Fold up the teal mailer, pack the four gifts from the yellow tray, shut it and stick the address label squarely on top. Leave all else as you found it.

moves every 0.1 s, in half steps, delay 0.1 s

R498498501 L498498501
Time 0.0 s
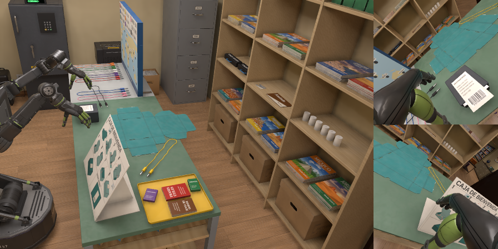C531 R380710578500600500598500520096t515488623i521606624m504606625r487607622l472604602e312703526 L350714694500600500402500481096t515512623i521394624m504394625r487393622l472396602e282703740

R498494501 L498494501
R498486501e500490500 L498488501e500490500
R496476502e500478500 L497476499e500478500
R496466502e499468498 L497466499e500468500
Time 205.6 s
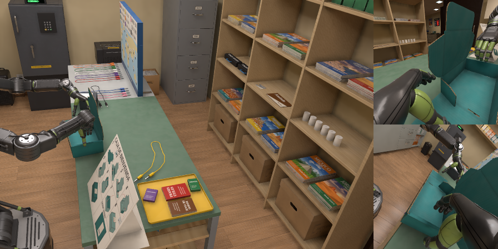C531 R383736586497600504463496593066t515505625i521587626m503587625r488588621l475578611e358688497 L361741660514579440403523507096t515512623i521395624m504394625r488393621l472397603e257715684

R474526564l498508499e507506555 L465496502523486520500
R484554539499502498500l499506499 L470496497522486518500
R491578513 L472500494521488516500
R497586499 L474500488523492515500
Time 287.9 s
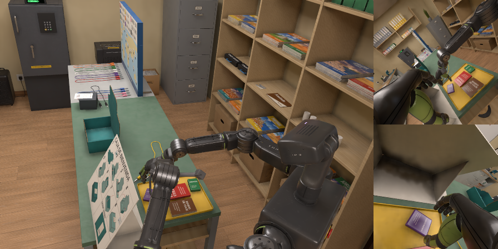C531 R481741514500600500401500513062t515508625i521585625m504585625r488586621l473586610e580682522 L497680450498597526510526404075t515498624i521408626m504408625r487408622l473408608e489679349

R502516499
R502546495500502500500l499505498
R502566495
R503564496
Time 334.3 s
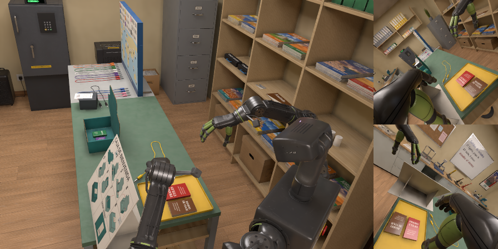C531 R543680514474597497404474489084t515497624i521597625m504596626r487597621l472597606e646666542 L493680452497597526511526404091t515507624i521403627m504398625r487398622l472400605e487676350

Rt500473488i500527486m500521491r500516495l499512493
Rt502473484i500525484m500528485r500527487l498520486
Rt500483487r500525486l498524480
Rt500493493i500507494
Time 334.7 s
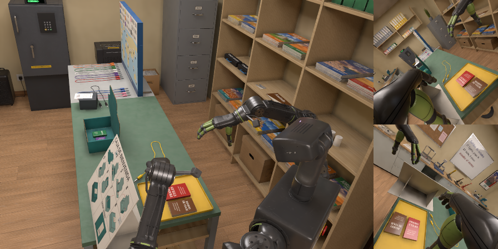C531 R543680514474597497404474489096t515472615i521622613m504618617r487613616l471608600e646666542 L493681452497597526511526404091t515507624i521403627m504398625r487398622l472400605e487676350

Rt500498496m500505496r500508494
Rl499504495
R496508493501498497500t500505504i500492507m500491507r500491507l502495505
R478536482501494493500t500510509i500493507m500493506r500494506l501497504
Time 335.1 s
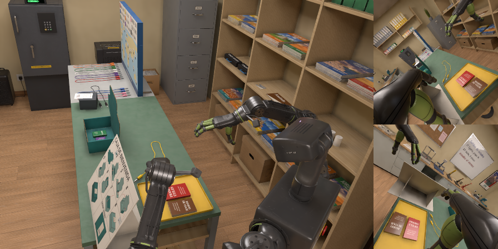C531 R543680514474597497404474489096t515464607i521629607m504630609r487630605l470623586e646666542 L493681452497597526511526404091t515507624i521403627m504398625r487398622l472400605e487676350

R462564472503490487500t500504504i500499501m500499500r500495504
R454576467504488485500t500500501i500495504m500495504r500495504l500497503
R454576465504488485500t500500501i500495504m500496504
R455576464504490487500t500502502i500495504m500496504
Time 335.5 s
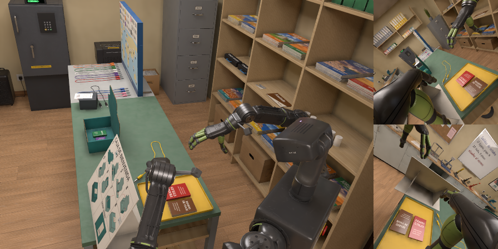C531 R536692509483598497403482482096t515470612i521624612m504625612r487623611l471619591e636667544 L493681452497597526511526404091t515507624i521403627m504398625r487398622l472400605e487676350

R459572467503490487500t500503502i500497502m500497502e433504500
R465568470504490489500t500503502e438508497
R467566474504492491500i500498501e443518497
R468570476503494492500t500506503i500495502m500497501e441524494
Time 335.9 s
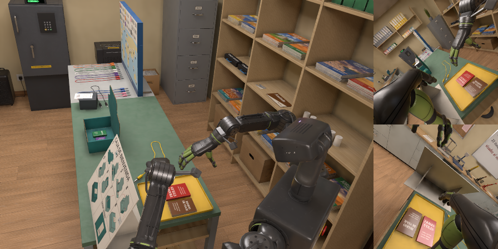C531 R528707503492600498403492475096t515472614i521619616m504620617r487619614l471615594e622669544 L493681452497597526511526404091t515507624i521403627m504398625r487398622l472400605e487676350

R470574479501494493500t500501500i500501500m501500500e447528493
R471582483501494493500i500502500m500501500e454534494
R475586486i500503499e463536494
R479590490
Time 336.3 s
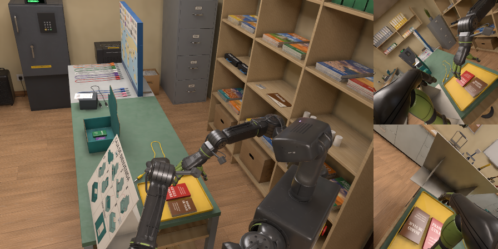C531 R520725497500600500405500469096t515476616i521618617m504618618r487619614l471615594e610675543 L493680451497597526511526404091t515507624i521403627m504398625r487398622l472400605e487676350

R486578494
R494542496
hold
hold
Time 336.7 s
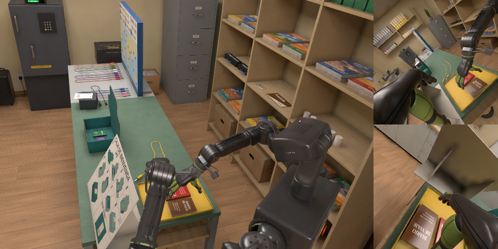C531 R517741496500600500405500469096t515475615i521619617m504619618r487619614l471615594e605683541 L493681451497597526511526404091t515507624i521403627m504398625r487398622l472400605e487676350

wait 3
R503496501
hold
R503498501
hold
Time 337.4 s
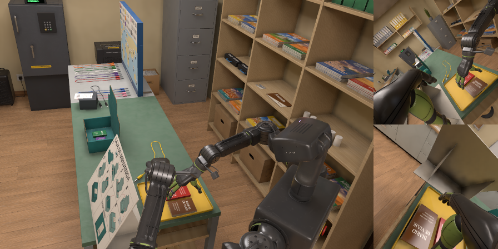C531 R517741496500600500405500469096t515475615i521619617m504619618r487619614l471615594e605683542 L493681451497597526511526404091t515507624i521403627m504398625r487398622l472400605e487676350

hold
R500532500500502500500
R500564500
R500572500500502500500
R500558500
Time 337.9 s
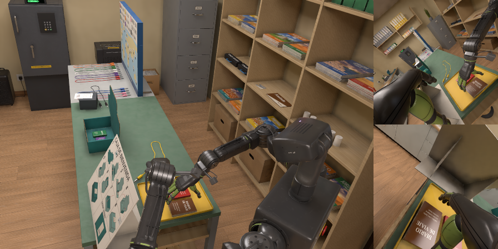C531 R516750496500600500405500470096t515475615i521619617m504619618r487619614l471615594e605687541 L493681451497597526511526404091t515507624i521403627m504398625r487398622l472400605e487676350

R503544501e496520496
R504528498e496510497
R502512499
hold
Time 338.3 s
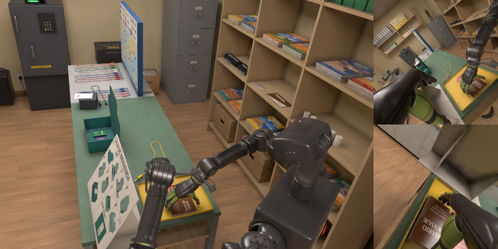C531 R516759496500600500404500471096t515475615i521619617m504619618r487619614l471615594e604691540 L493681451497597526511526404091t515507624i521403627m504398625r487398622l472400605e487676350

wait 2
R503500501t500508505i500486508m500487507r500488507l500489508
Rt500512507
Ri500490505m500488506r500488506l500491507
Rt500502502i500500499m500494503r500495502l500498501
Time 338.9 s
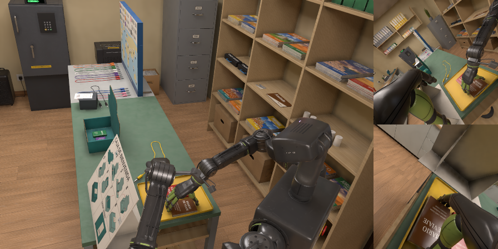C531 R516759496500600500404499471096t515480619i521611622m504612623r487611619l472605602e604692540 L493681451497597526511526404091t515507624i521403627m504398625r487398622l472400605e487676350

Rt500500499i500494502m500499500r500501500l500499501
Rt500508501i500491503m500498499r500501500
Rt500510502i500492503r500499500
Rt500507502i500496502m500499500r500499500
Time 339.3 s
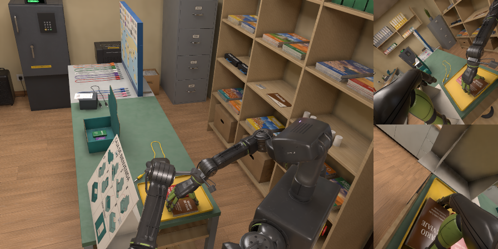C531 R516758496499600500404499471096t515478619i521608623m504609624r487608621l472603603e604692540 L493681451497597526511526404091t515507624i521403627m504398625r487398622l472400605e487676350

Ri500495502
Rt499506502i500493503m500499501
Rt499507502i500492503m500498501
hold
Rt499508502i499490503m500497501
Rt499509503r501498501
Rt499511503i499489504m500496501
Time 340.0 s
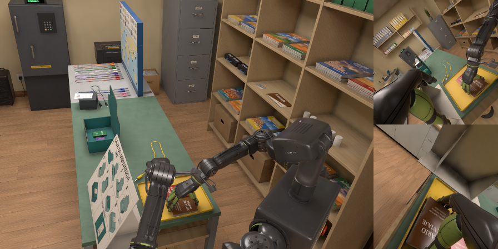C531 R516759496499600500404499471096t515482620i521609623m504608624r487608621l472602604e604692540 L493681451497597526511526404091t515507624i521403627m504398625r487398622l472400605e487676350

R504492498 Lt500503499i500493498m500498500r500498500l500497498
R504474498t499513503i500488504m500495501r500497501
R505450502i500486505r500495501
R513430509t498513503i500485505m500493501 Lt500501500
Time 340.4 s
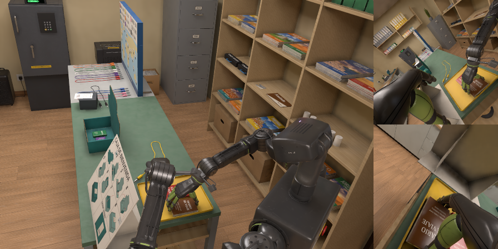C531 R516757496500600500404500471096t516483621i521610622m504609624r488609621l472602604e604691540 L493681452497597526511526404096t515509624i521399626m504397625r487397622l473400605e487676350

R525414514
R532406520
R538402528500502500500e547448514
R544404539499502503500e559452511 Le500500500
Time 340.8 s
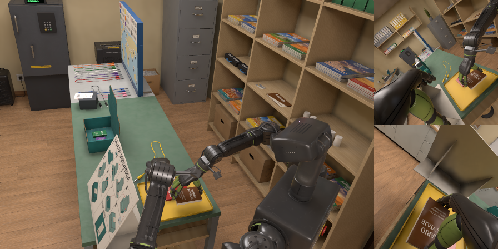C531 R520740499500600500404500471096t516483621i521609623m504608624r487608621l472602604e610682543 L493680451497597526511526404096t515511623i521397625m504397625r487396622l473401605e487676350

R543412546498502505500e564464508 L509508522497498499500
R543424546 L520522562493494499500
R542428548497502504500 L528534591490492498500
R541436551497504504500 L529540599487492497500
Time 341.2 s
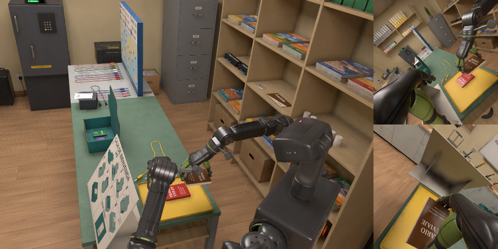C531 R528723507497600500404497472096t516482621i521609623m504608624r487608621l472602604e624674545 L494682455497597525512525404096t515510624i521397625m504397625r487396622l473401605e485676356

R545432554498504505500 L531538598488490499500
R547428555499504507500 L532536596490490498500
R550426556499504507500t497514503m501495501r500497501 L530536592490492498500
R552424559499504507500 L527538589490492498500
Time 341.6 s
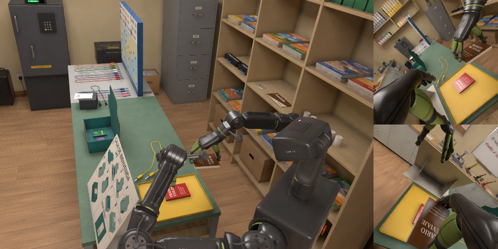C531 R538707520492600498404492475096t516482621i521609623m504608624r487608621l472602604e638672544 L501692479498599515520515403096t515510624i521397625m504397625r487396622l473401605e481675381

R551424562498504505500 L524538584491492500500
R551424562498504505500 L520540577491492500500
R551422562499504507500 L518542572493492499500
R550422560497504508500e530488489 L517544565495494498500e525508568
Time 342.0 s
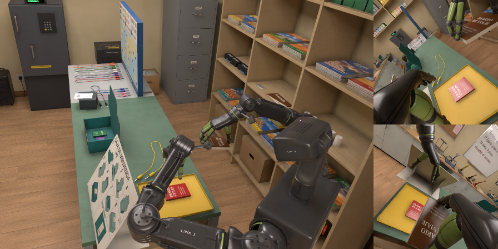C531 R549691534487599497403487478096t515482621i521609623m504608624r487608621l472602604e649671542 L506700497499600506526506404096t515510624i521397625m504397625r487396622l473401605e484676402

R538440546498504505500 L513552563496494500500
R519470520 L511566562496494500500
L508582556497496499500
Rt499513502i499487504r500495501 L501594542497498499500
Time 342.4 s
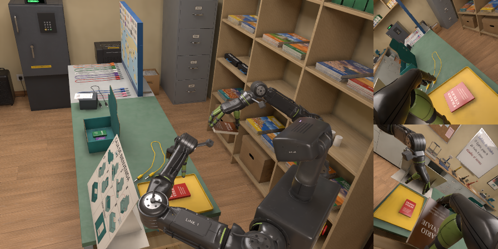C531 R557679544483598496403482481096t515482621i521609623m504608624r487608621l472602604e654669540 L509712512499600501530501405096t515510624i521397625m504396625r487396622l473401605e490679417

L495600530
L493600521e516550514
R502496495 L495578512e513534512
L499536503e507518505
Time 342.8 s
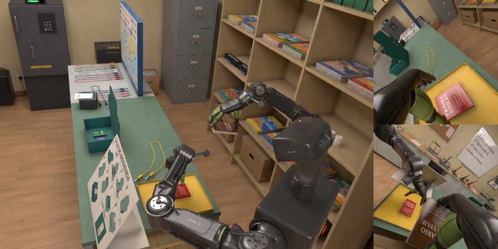C531 R556679544483599496403483481096t516483620i521609623m504608624r487608621l472602604e653669541 L508734520500600499531499405096t515510624i521397625m504396625r487396622l473401605e494690423

hold
hold
L498498496
hold
